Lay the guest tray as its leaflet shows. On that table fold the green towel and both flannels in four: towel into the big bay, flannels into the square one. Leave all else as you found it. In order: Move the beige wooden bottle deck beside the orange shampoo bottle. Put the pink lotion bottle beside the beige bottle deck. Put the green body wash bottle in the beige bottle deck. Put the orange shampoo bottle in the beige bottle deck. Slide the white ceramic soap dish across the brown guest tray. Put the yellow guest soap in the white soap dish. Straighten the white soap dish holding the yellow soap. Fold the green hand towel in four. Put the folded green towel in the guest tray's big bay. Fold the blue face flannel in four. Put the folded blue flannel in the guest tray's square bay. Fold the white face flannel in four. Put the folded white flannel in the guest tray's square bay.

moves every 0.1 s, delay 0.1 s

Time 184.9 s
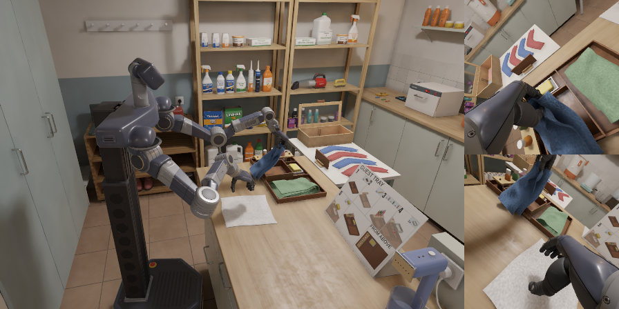C527 R514706575494599512589500545068t515505624i521588625m504588625r487589621l472591609e477659479 L571688648485599496404484475000t513450620i526441627m503437628r487448622l472448609e481660634

L512514504501500496500
L511514503501500497500
L506509501501500498500
hold
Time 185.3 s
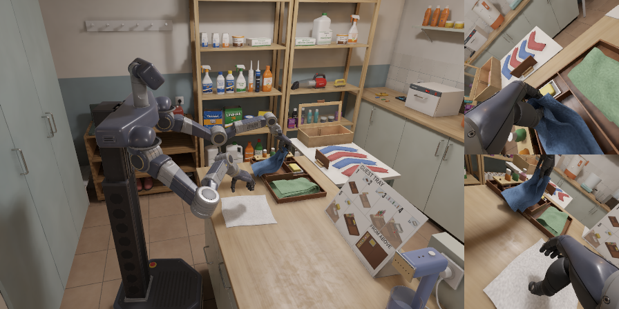C527 R513706575494599512589500545068t515505624i521588625m504588625r487589621l472591609e477659479 L577695649489599497404489475000t513450620i526441627m503437628r487448622l472448609e481659634

L498499499500500499500
L498499500
hold
hold
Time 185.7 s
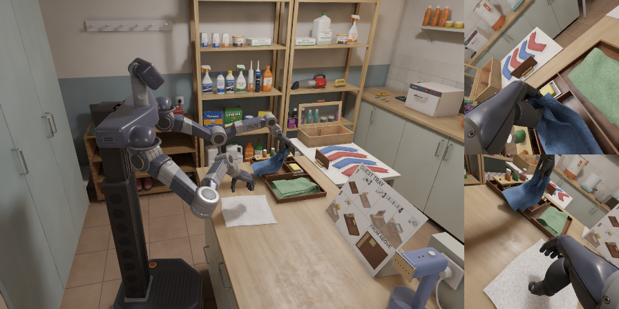C527 R513706575494599512589500545068t515505624i521588625m504588625r487589621l472591609e477659479 L577695649490599498404490475000t513450620i526441627m503437628r487448622l472448609e481659634

hold
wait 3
L502505500501500498500
L507511501501500496500
L509512502501500495500
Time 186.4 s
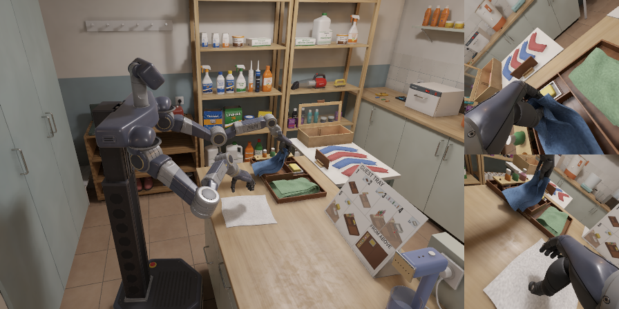C527 R513706575494599512589500545068t515505624i521588625m504588625r487589621l472591609e477659479 L578697650492600498404492475000t513450620i526441627m503437628r487448622l472448609e481659634

L509510503501500494500
L508508503501500495500
L509505503502500495500
L510503502502500494500
